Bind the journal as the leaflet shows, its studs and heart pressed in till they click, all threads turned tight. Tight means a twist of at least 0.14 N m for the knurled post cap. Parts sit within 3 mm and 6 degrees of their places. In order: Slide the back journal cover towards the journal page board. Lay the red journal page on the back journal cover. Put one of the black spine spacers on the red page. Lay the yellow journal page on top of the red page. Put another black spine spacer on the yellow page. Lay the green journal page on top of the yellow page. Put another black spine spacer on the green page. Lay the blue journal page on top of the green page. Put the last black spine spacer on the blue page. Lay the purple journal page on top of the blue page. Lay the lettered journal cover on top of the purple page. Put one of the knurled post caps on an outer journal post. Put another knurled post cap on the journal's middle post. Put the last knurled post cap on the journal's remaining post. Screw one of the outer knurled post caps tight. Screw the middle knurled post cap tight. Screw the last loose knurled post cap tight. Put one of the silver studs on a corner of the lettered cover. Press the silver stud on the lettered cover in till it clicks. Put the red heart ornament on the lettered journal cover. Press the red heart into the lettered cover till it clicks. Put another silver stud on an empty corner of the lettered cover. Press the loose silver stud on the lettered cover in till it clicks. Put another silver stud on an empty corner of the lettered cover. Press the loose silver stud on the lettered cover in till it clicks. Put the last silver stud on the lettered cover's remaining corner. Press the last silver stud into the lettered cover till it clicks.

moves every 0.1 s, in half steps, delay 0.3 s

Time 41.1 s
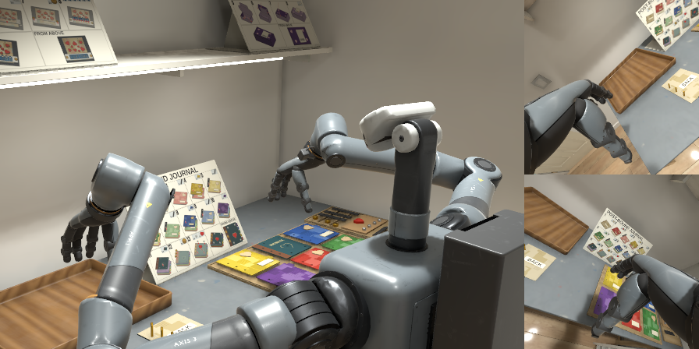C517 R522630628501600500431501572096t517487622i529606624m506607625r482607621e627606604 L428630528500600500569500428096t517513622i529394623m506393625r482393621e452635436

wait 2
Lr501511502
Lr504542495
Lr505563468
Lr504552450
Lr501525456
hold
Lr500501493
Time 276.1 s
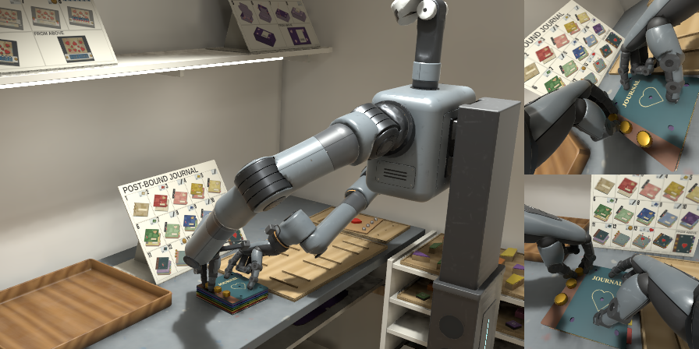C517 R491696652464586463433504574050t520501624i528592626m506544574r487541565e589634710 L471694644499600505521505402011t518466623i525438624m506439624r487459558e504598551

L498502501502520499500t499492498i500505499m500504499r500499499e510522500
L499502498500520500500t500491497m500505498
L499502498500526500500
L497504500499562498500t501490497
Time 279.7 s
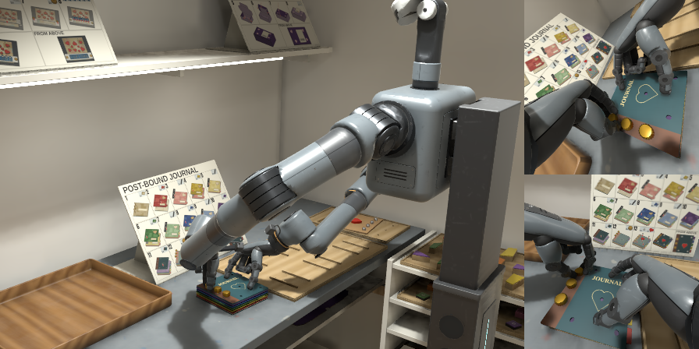C517 R491696652464586463433504574050t520501624i528592626m506544574r487541565e589634710 L471694643500600505505505400011t518466623i525438625m506438624r487458558e506603551

L496504501500612497500
L496502501500618497500t499494499i500504499m500503499
L496502501499620498500t500497499i500501500m500501499
L497500502499614498500t501500500i500499501m500499500r500500501
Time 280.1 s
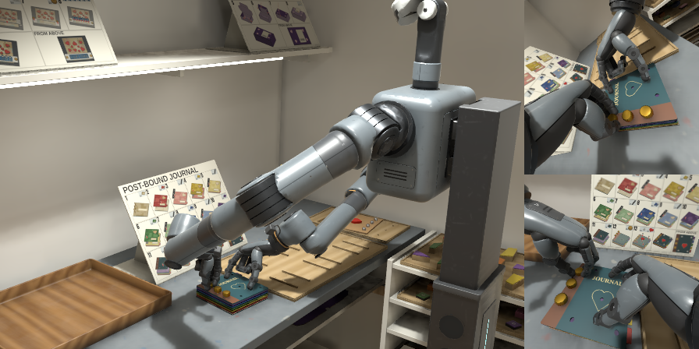C517 R490696652464586463433504574050t520501624i528592626m506544574r487541565e589634710 L470694643502600505447505415011t517466623i525439624m506438625r486458557e502608563

L498498501499542498500t501500500i500498500m500499500
L500498500497446500500t501501500i500498500m500498500
L502500496497394500500t500501499i500497499m500497500
L502500496498382501500t500503499i500495500m500495500
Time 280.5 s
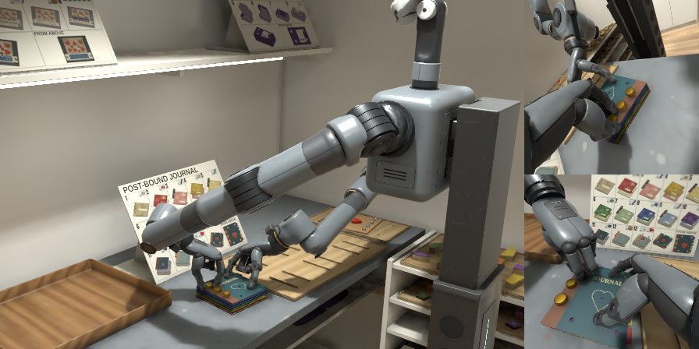C517 R490696652464586463433504574051t520500624i528591626m506544574r487541565e589634710 L470694643505600503406505466015t518469624i525438625m506437624r486458557e496609582

L501502502500380503500t500505500i500495500r500501504
L501504504501382502500t499501501i500501500m500501500r500502509
L500504503503410500500t499497501i500504500m500500501
L498502501503446500500m500499500
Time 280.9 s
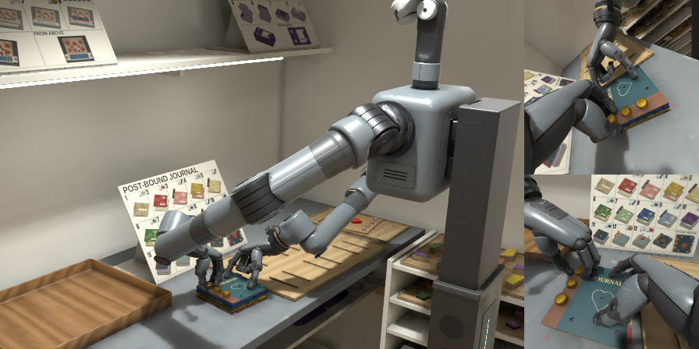C517 R491696652465586463433504574050t520501624i528592626m506544574r487541565e589634710 L471694643502600503461504408022t517471623i525433624m506432624r487458558e503607559

L498502501503466500500t500496500i500504500m500499500
L500502503500472500500t501493498i500502499m500505498
L500504503500474500500t503483495i499507498m500510497r500500497
L500504503500474500500t505473490i499512496m500514495
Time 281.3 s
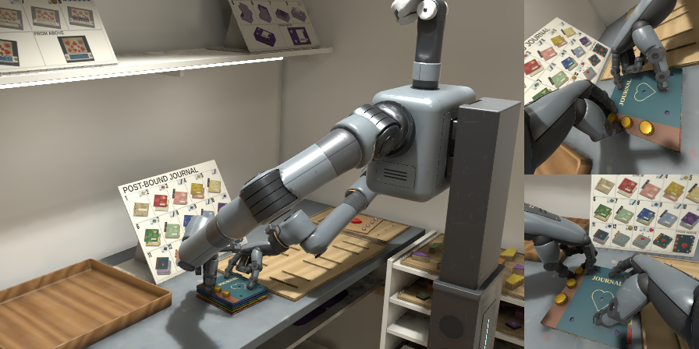C517 R491696652464586463433504574050t520501624i528592626m506544574r487541565e589634710 L471694643500600505507505400020t516470624i525436625m506432625r487460566e506603552

L500504503500472500500t506471489i499512496m500511496r500500497
L499504506500472500500t508473490i499513496m500511496r500500497
L501504504500476500500t510480493i499510497m500507498r500500497
L501504502499494498500t511488497i499506499m500502500r500500497
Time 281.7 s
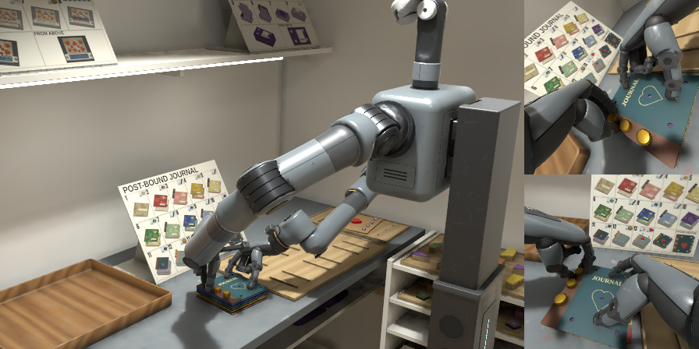C517 R490696652464586463433504574050t520501624i528592626m506544574r487541565e589634710 L470694643498600505529505404011t510466622i525438624m506440623r487459564e503596552

L503504500500514497500t511490498i500505499m500499501r500500497
L504504499500524497500t511492498i500503499m500497501
L504504499500526497500t510494499i500503499m500497501r500499497
L504504502500526497500t508497499i500503499
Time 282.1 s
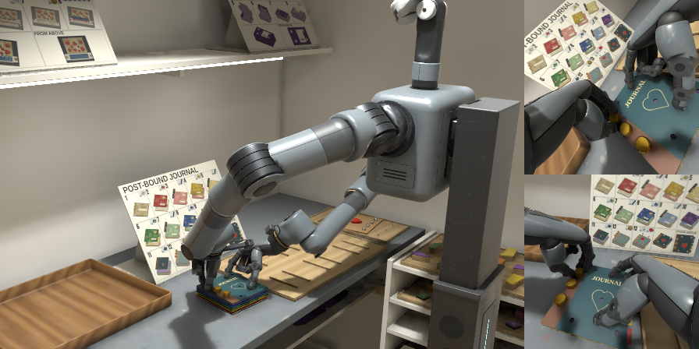C517 R490696652464586463433504574051t520500624i528591626m506544574r487541565e589634710 L470694644498600504533505406010t510466623i525438624m506442623r487459560e501593553

L504504502500526497500t505497499r500499499
L506504501502526499500t504494499i500504499r500499500
L504502499502526499500t504490498i500506499m500502499
L503502500500526497500t504486496i499508498m500504498
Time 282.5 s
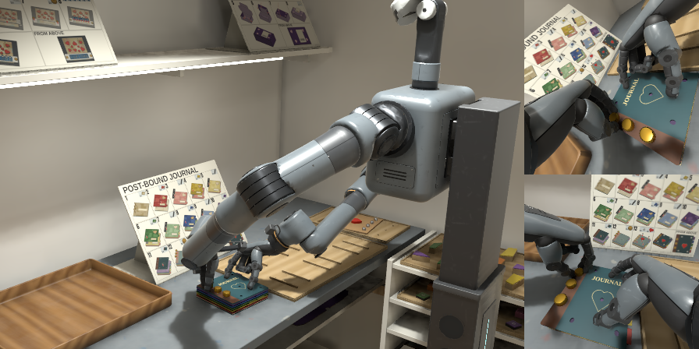C517 R490696652464586463433504574051t520500624i528591626m506544574r487541565e590634710 L470694643499600505518505402013t513467623i525436625m506439624r487459557e505599551

L501504502499552498500r500499499
L501504502499588498500t503488497i499509498
L500502500500612497500t503490497i499508498
L500502500500620497500t502491498i499507498m500503499
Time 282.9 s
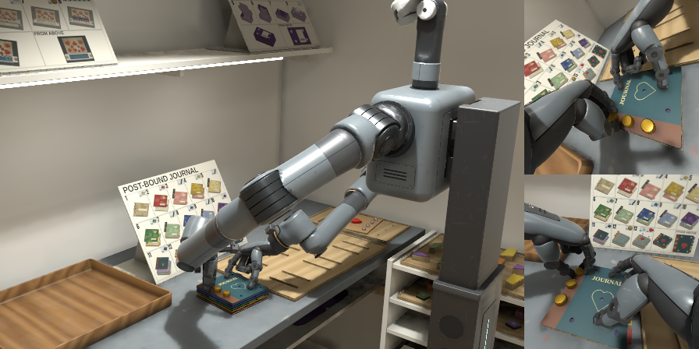C517 R490696652464586464433504574050t520500624i528592626m506544574r487541565e589634710 L470694643500600505497505400011t514465623i525436625m506439623r487458557e506603552

L502502499500622497500t501496499i500503499m500501500
L502500499499622498500t500499500i500499500m500499500
L500498497499558498500t501500500i500498500
R501518502 L502498496499464498500t500500499i500497500m500498499
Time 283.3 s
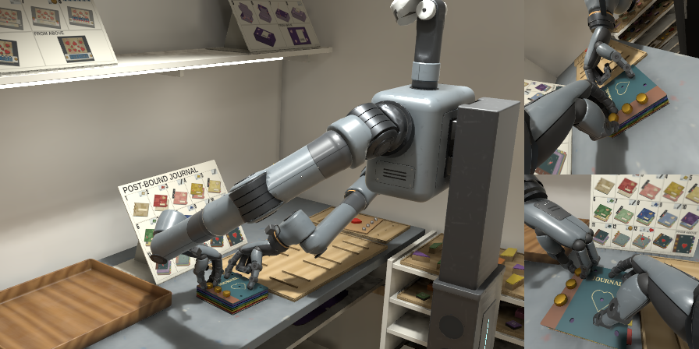C517 R490696652464586463433504574051t520500624i528591626m506544574r487541565e590634710 L470694643504600504418505443011t514466623i525437625m506439623r486457557e498609575

L504500495497404500500t500501499i500497500m500498500
L501500494500384500500t501502499i500496500m500496500
L500502500501380502500t502506500i500496500m500494501r500502504
R502518503 L500504503501380502500t502504501i500501500m500496501r500503509
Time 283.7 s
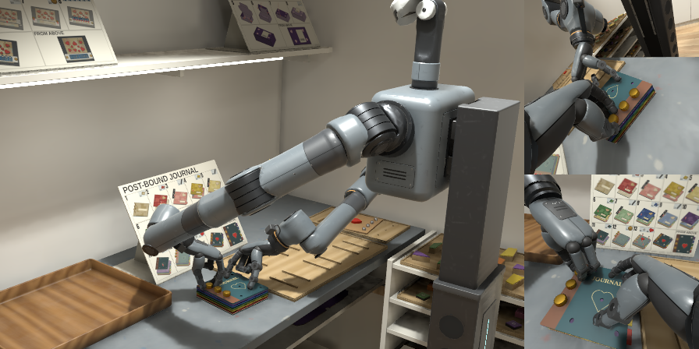C517 R490696652464586463433504574051t520500624i528591626m506544574r487541565e589634710 L470694643504600502417505445016t514469623i525435625m506437623r486457557e497609578

L498502504501404502500t502497501i500505500r500502510
L498502501503440500500t501496500
L497504502503464500500t501497500
L498504501501474502500t501490497i500505498m500506498r500500499
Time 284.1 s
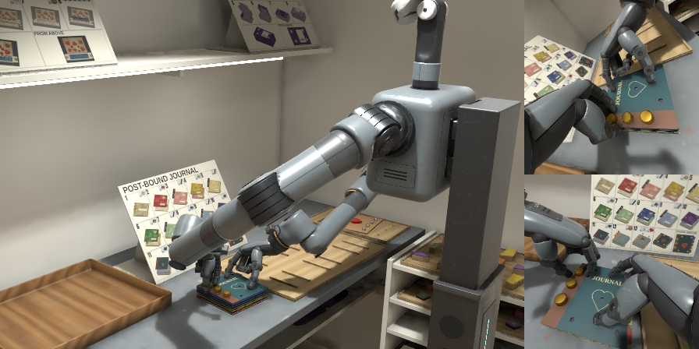C517 R491696652464586463433504574050t520501624i528592625m506544574r487541565e589634710 L471694643500600504494504400023t516472624i525434625m506431625r487460564e506604553

L498504501500474500500t504476492i499511496m500513496r500500497
L500504503500474500500t506464484i499517493m500518493
L498504504500474500500t508464484i499517494r500500497
L500504503500474500500t510468486i499518494r500500497
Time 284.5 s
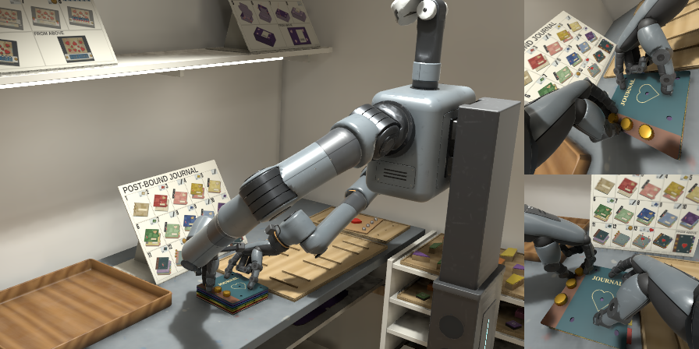C517 R491696652465586463433504574050t520501624i528592625m506544574r487541565e590634710 L471694643499600505515505401018t514470623i525436624m506434624r487459566e506601551

L501504504500472500500t511477491i499513496m500506498r500500497
L501504504499486498500t512483494i499510497m500503499r500500497
L500504500499510498500t514486496i499507498m500501500r500500497
L502504499499524498500t513489498i500505499m500499501
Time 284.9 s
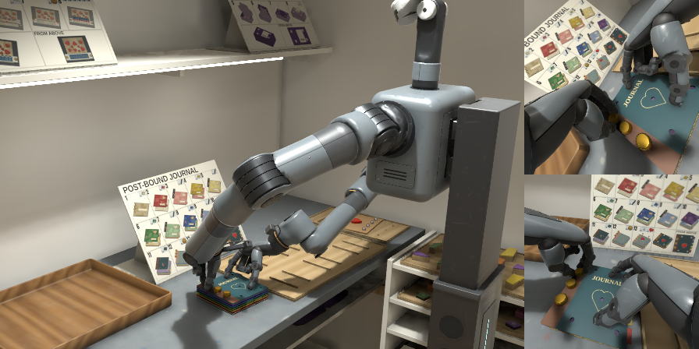C517 R491696652464586463433504574050t520501624i528592625m506544574r487541565e590634710 L471694644497600505536506407007t508464622i525440623m506441622r487459562e500591554

L503504498500528497500t512492498i500504499m500497501r500499497
L503504500500528497500t511495499i500504499m500497501
L504504502500528497500t509497500i500504499
L504504502500526497500t508496499r500499499
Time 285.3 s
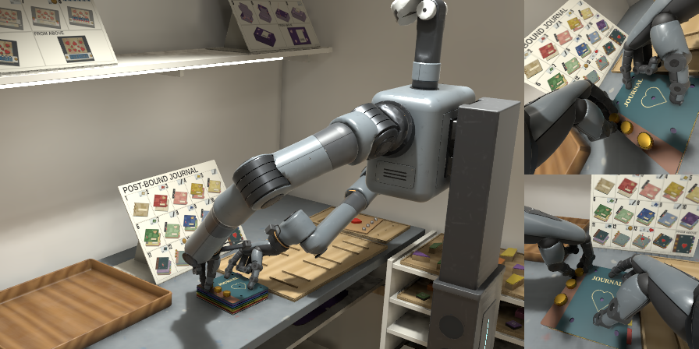C517 R491696652465586463433504574051t520500624i528592626m506544574r487541565e590634710 L470694643498600505525505403010t512465622i525437625m506440623r487459559e504598551

L504504499502528499500t507491497i499508498m500502499
L504504499502530499500t503488496i499507498
L504504499499558498500t502486496i499508498m500503499
L502504499499596498500t502484495i499510497m500503499
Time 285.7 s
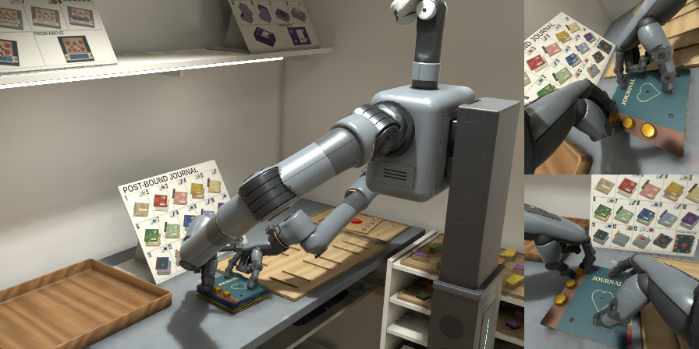C517 R491696652464586463433504574051t520500624i528592626m506544574r487541565e590634710 L470694643499600505508505400014t515468623i525436625m506438623r487458557e506602551

L500504500500616497500i499511497m500504498
L500504500500620497500t502488496i499509497m500504498
L500502500499622498500t501495498i500503499m500502499
L500500500499614498500t501500500i500499500m500499500
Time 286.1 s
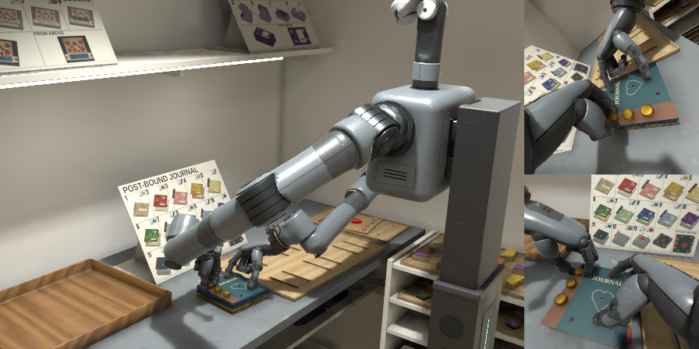C517 R491696652464586463433504574051t520500624i528592626m506544574r487541565e590634710 L470694643502600505447505415011t515465622i525437625m506439623r486458557e502608563

R501518502 L500498497499542498500t501500500i500498500m500498500
L502498496497448500500t501501500i500497500m500497500
L502500493497396500500t500501499i500497500m500497500
L501500494500382500500t501503499i500495500m500495500r500500501
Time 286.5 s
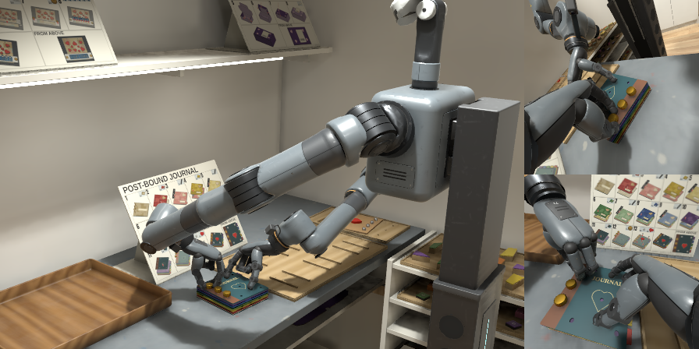C517 R490696653464586463433504574051t520500624i528591626m506544574r487541565e590634710 L470694644505600502406505466014t515468623i525436625m506438623r486458557e496609582

L498502501501380502500t501506500m500494501r500501505
L498504504501382502500t502501501i500501500m500496501r500502510
R500518503 L498502504501410502500t501498501i500504500
L498502501503446500500m500498501
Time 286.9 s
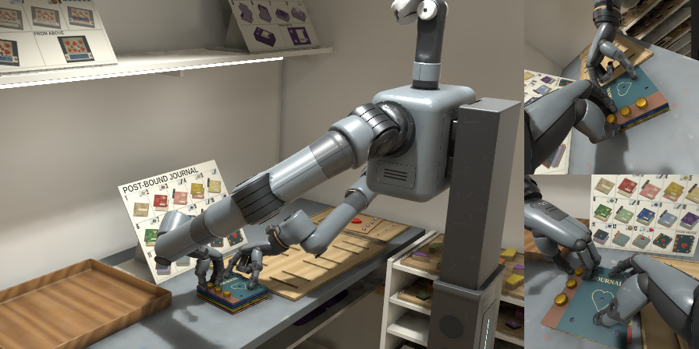C517 R491696652465586463433504574051t520501624i528592625m506544574r487541565e590634710 L471694643502600504462504408023t515471622i525432624m506432623r487458558e503607559

L497504502503468500500t500496500i500504500
L497504502501474502500t501498500i500501500m500501500
L497504502498474501500t503485496i500506499m500507498r500500498
L498504501500472500500t505471489i499512496m500514495r500500497
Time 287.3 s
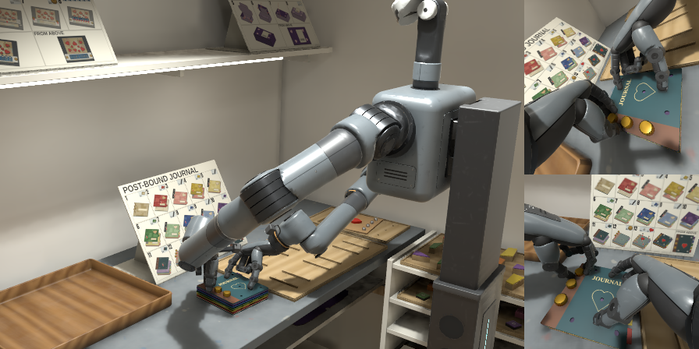C517 R491696652465586463433504574051t520500624i528592626m506544574r487541565e589634710 L471694643500600505507505400022t516471623i525436624m506430624r487460566e506603551

L498504501500472500500t507463483i499517494m500516494
L499506506500472500500r500500497
L499506506500474500500t511470487i499518494m500510497r500500497
L500506503499492498500t510479492i499513496m500506498
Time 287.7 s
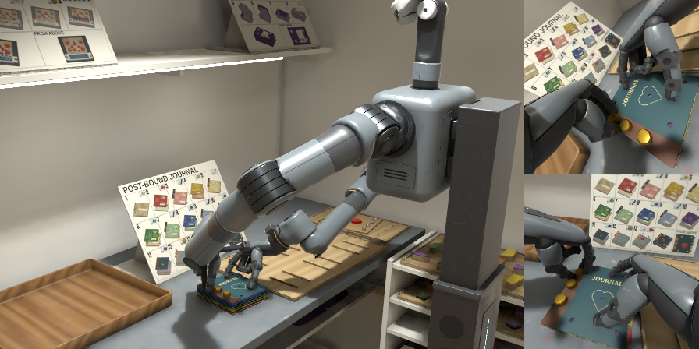C517 R491696652465586463433504574051t520500624i528592625m506544574r487541565e589634710 L471694643498600505526505404014t511467622i525437624m506437622r487460564e505598551

L498504501499514498500t510481493m500505498r500500497
L500504500499526498500t510483494i499510497m500502499
L500506500502528499500t509487496i499509497m500501500r500499497
L501506502502528499500t507489497i499508497m500499500
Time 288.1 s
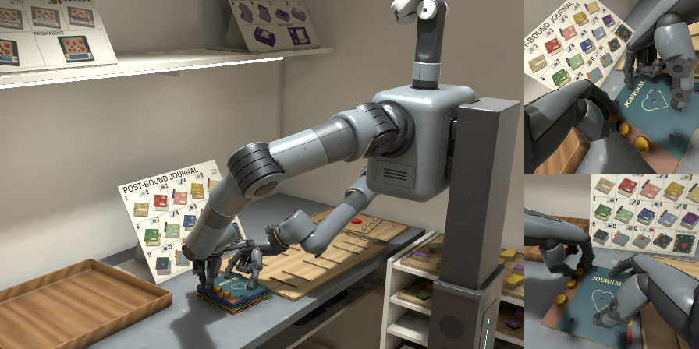C517 R491696652464586463433504574051t520500624i528592625m506544574r487541565e589634710 L471694643498600504534505406008t510464622i525438624m506440622r487460561e501593553

L501506502499526498500t506491498i499508498r500499498
L502506503499526498500t504492498i499509497r500499498
L502506503502528499500t504489497i499511497m500501500e511528504
L501506502502528499500t503488496r500499499
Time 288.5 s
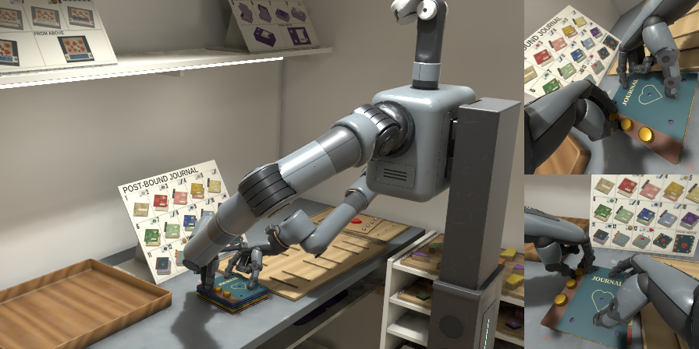C517 R491696652464586463433504574051t520500624i528592625m506544574r487541565e589634710 L470694643499600505516505401011t514464622i525436625m506439622r487459558e506601551

L500506500499550498500t503487496m500502500
L498506501499588498500t503486496i499512497m500504499
L498506501500614497500t503487496
L500504500500620497500m500503499
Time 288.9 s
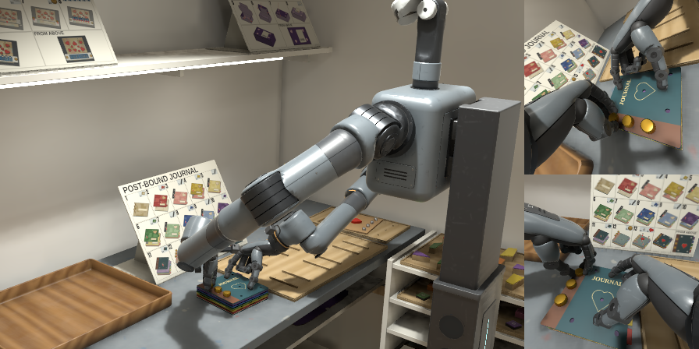C517 R491696652464586463433504574051t520500624i528592625m506544574r487541565e589634710 L470694643500600505490505401011t514464622i525437625m506438623r486457556e506605553

L500504500500590497500t503488496i499509497m500502499
L500504497499542498500t503490497i499508497m500501499
Lt503491498i500507498
Lm500500501
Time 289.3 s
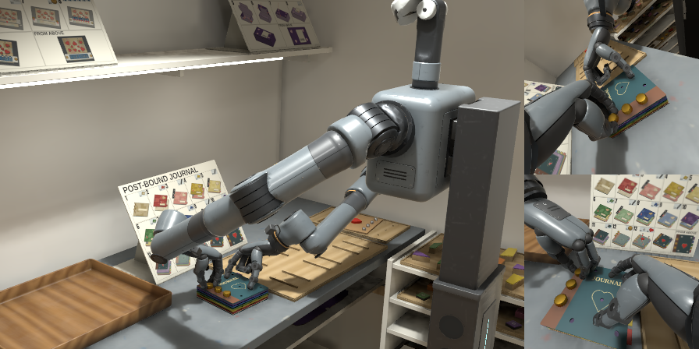C517 R490696652464586463433504574051t520499624i528591626m506544574r487541565e590634710 L470694643504600504424505436010t513465623i525438625m506439623r486457556e499609572

Lm500501500
R501518502
L500504497e490484503
Lt502493498i500506498m500501500e484470505
Le484468505
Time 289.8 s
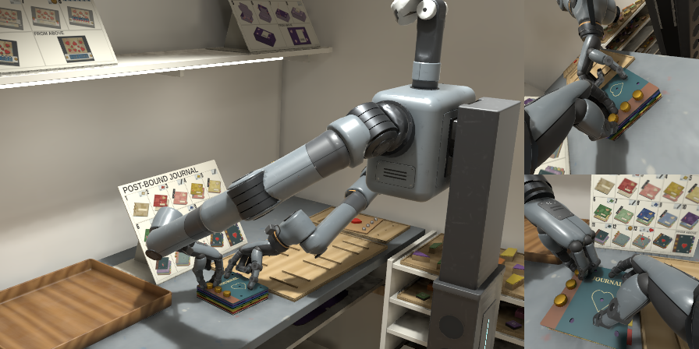C517 R490696652464586463433504574051t520500624i528592626m506544574r487541565e590634710 L470694643504600503421505439011t512466623i525438625m506438623r486457556e499609573

L499504498t502494498i500505498m500499500e483470510
L500502500t502494499e486472508
Lm500501500e486472511
Lt503490497i500507498m500503499e485470514
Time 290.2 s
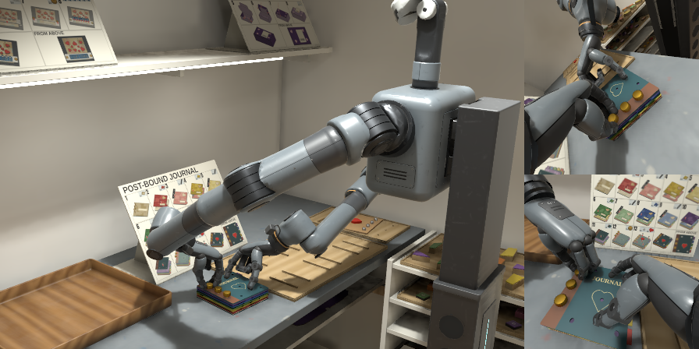C517 R491696652464586463433504574051t520500624i528592626m506544574r487541565e589634710 L470694643504600503421505439012t512466623i525438625m506438623r486457556e495603575

L498502501502502499500t503488496m500504498e488472514
Li500507498e491484512
Lt503489497m500503499
Lt503488497i499508498
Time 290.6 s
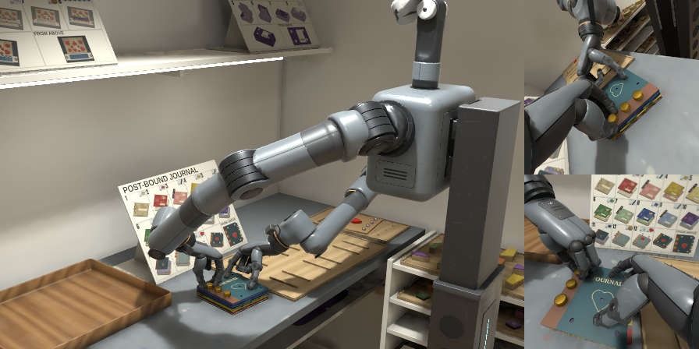C517 R491696652464586463433504574051t520500624i528592626m506544574r487541565e589634710 L470694643504600502421505439011t512466623i525438624m506438623r486457556e492597577

Lt503487497m500504499
hold
L499502498500488500500t502491498i500506498m500503499
L500502500500446500500t501497499i500501499m500500499
L502502499500404500500t500501500i500499500m500499500
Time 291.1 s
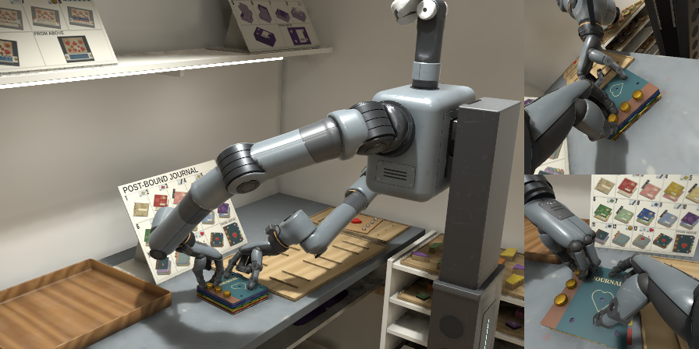C517 R491696652464586463433504574051t520500624i528592625m506544574r487541565e589634710 L470694643504600503420505440011t511466623i525438625m506438623r486457556e492596578

L502500499500384500500i500498500m500498500
L500502500501380502500t507497500i500501500m500498502r500502510
R501518504 L500504503501380502500t507492498i500503499m500501500r500502509
L498504501501402502500t506487496i500506498m500504499r500501505
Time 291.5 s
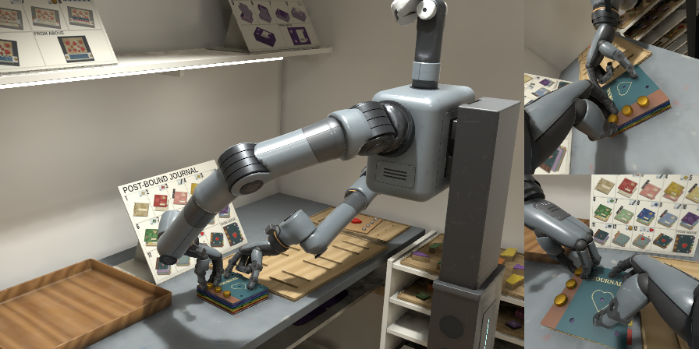C517 R491696652464586463433504574051t520500624i528592625m506544574r487541565e589634710 L471694643502600504457505410014t510467623i525438624m506437623r486457556e496592563

L498504501500488500500t505483495i499507498m500505498r500500497
L498504501500572500500r500500497
L498504501502612499500r500500497
L497504500500620497500t504486496r500500497
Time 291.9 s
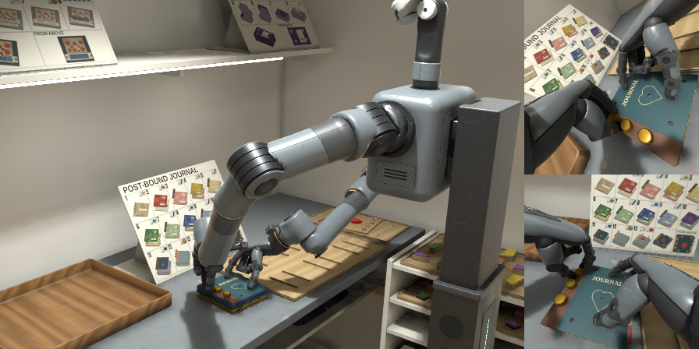C517 R491696652465586463433504574051t520500624i528592626m506544574r487541565e590634710 L471694643498600505528505404013t511467623i525437624m506438623r487459564e499590555

L498504501499620498500t503488497i499507498m500501500
L500504500499620498500t502492498i500505499
L500504500499620498500t501498500i500501500m500501500r500500501
L500502500497598500500t501500500i500499500m500500499r500500502
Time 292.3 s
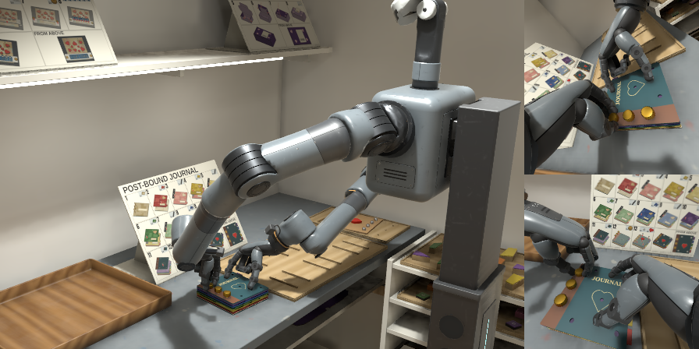C517 R490696652464586464433504574051t520500624i528592626m506544574r487541565e590634710 L470694643502600505451506413011t514465623i525436625m506439623r487459559e494594569

L500500500497514500500t500501500i500498500m500499500
R501518502 L500502497497426500500t499500499i500497500m500498500
L501502494499388498500t499501499i500496500m500497500e515474391
L500500497500380500500t501506499i500495500m500494500r500500501
